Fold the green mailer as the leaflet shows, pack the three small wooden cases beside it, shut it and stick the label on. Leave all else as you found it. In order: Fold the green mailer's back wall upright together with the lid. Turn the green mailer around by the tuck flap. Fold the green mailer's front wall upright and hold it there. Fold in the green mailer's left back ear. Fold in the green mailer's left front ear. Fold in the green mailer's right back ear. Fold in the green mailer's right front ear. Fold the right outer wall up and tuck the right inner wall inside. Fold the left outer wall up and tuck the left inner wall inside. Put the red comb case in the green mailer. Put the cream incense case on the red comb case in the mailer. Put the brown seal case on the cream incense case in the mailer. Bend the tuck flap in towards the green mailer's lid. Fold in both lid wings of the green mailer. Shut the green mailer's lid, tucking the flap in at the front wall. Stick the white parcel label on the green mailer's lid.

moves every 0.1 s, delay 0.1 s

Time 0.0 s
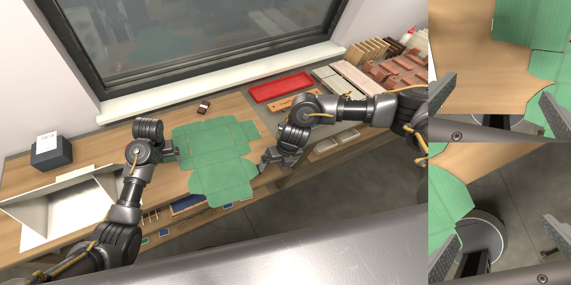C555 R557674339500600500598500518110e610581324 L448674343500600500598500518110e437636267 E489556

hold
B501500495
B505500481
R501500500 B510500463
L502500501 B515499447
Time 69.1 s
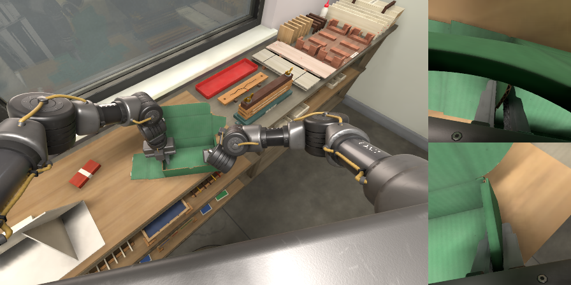C555 R499679361493579561599500512009e568605329 L447681348502600495599499515010e410578316 E489556

L498462500511502497500
L498457500512502497500
L488467500512503489500
L473481501512504478500
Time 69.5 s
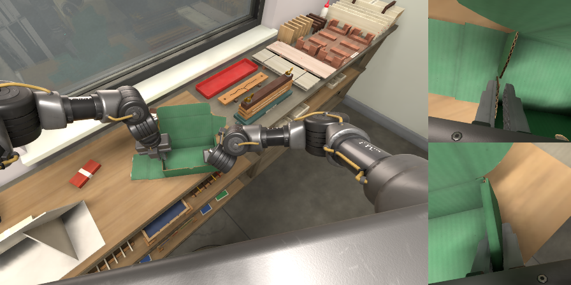C555 R498679361492579560599500513009e568604329 L446665347509599511599490511010e393568313 E489556

R498507502 L458493501512506469500
R498498502 L450498501513506466500e417516428
R498488502 L444502502512506469500
R500479501502501500500e500503498 L441505503509505474500
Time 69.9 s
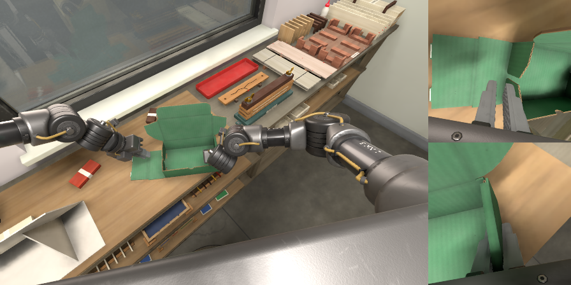C555 R499679360493579561599500512009e570605327 L432663346545587523589454501010e368572293 E489556

R502475499e499507495 L439509502506504480500
R502475499499500500500e498513490 L440512502504503485500
R501483500e499514489 L456526502502502490500
R501493501 L479542502
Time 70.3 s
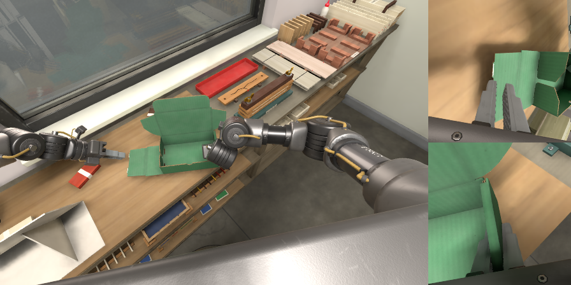C555 R499668360493579561599500512009e569609324 L406668347567569526573432492010e357579278 E489556

L510539502
L532519504
L534500504
L522490501
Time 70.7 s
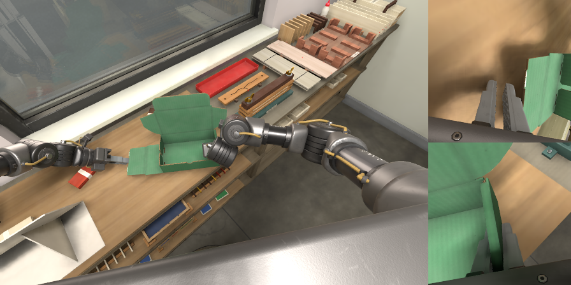C555 R499668360493579561599499512009e569609323 L414678348569568525572431491010e363587281 E489556

R499508499 L510486501
R497521499 L509485501
R499526499 L510486501
R501523500 L510485502e497489502
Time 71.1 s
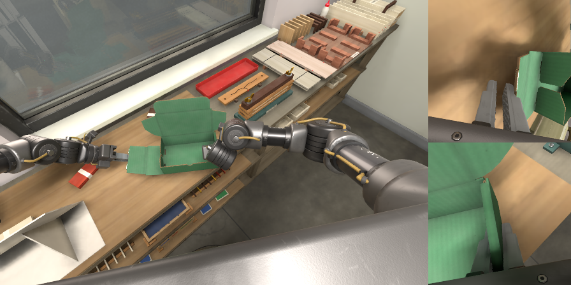C555 R499675360493579561599499512009e571607325 L418672349568569525572431492010e361584280 E489556

R502517500 L513483502
R501513500 L517480502
R500508500 L525479503
L533479504
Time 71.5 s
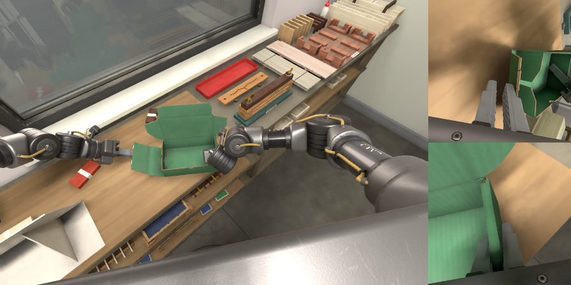C555 R499679360492579561599500512009e570606327 L424665350568569526572431492010e360580282 E489556

L540485505
L544490507
L534496505e512501514
hold
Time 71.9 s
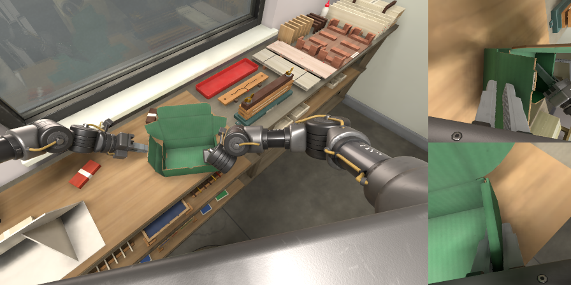C555 R499679360493580560599500512009e570606326 L440660352568569525572431491010e364580287 E489556

L503501501
hold
hold
hold
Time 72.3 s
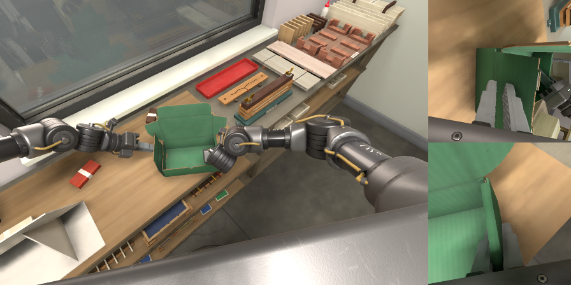C555 R499679360493580560599500512009e570606326 L440660352568569525572431492010e365580287 E489556

L500500501
L500500501
hold
L501500501
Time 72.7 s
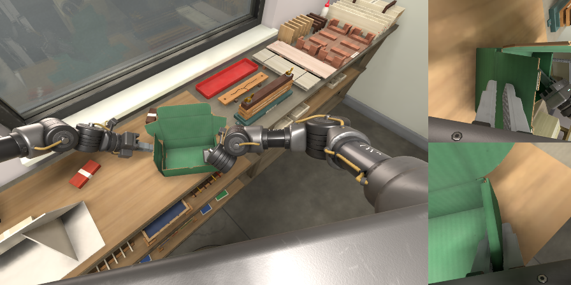C555 R499679360493579560599500512009e570606326 L440660352568569525572431492010e365580287 E489556

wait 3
R500504500501500500500 L504505501500500500540
R499505501500500500500 L508509501
L511512500
L511511501
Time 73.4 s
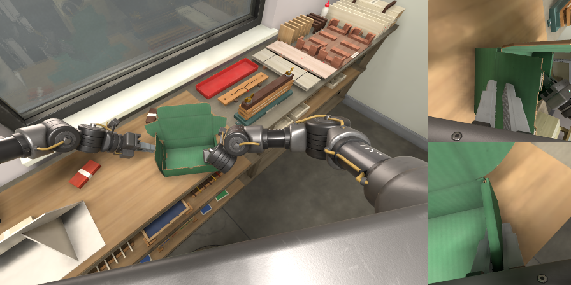C555 R499680360493580560599500512009e570606327 L442662352568568526572431491017e366582288 E489556

L511511501
L511510501
L510507500
hold
